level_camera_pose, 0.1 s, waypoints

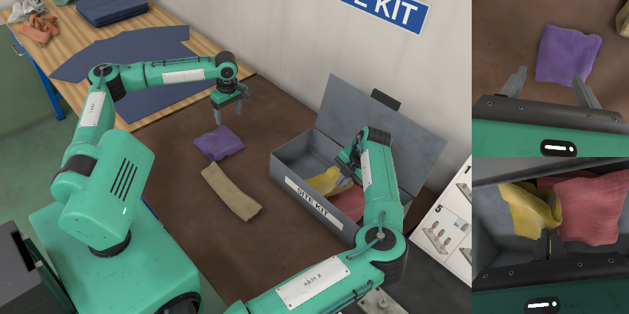R 309 941 801, -24 96 12, 59 24 -77, 4. L -44 897 1078, 1 100 0, -79 1 -62, 76. Base. Camera 1012, -1 71 70, 100 2 0
R577735450476596512559524423004 L489724519501600500421501438076 B500500500

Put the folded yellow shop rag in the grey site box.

R580737447479597510559521422006 L489724519501600500422501437076 B499500500
